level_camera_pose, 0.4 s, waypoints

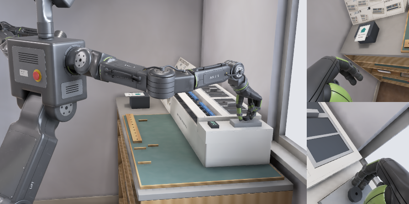R 362 442 1429, 0 100 -1, 82 1 58, 34, tips 15 22 124, 24 71 125, 7 71 125, -10 40 66, -22 40 59. L -388 390 1975, 0 100 1, -60 1 -80, 47, tips 15 -16 125, 24 -78 126, 6 -78 126, -10 -40 66, -21 -39 59. Base. Camera 639, 0 26 97, 100 -1 0
R591611607500600499582501558034t500500500i500500500m500500500r500500500l500500500 L403597744500600501440501420047t500500500i500500500m500500500r500500500l500500500 B500500500

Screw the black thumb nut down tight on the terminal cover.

R591610607500600499549501587020t500507500i500491500m500491500l501499501 Li500499500m500499500
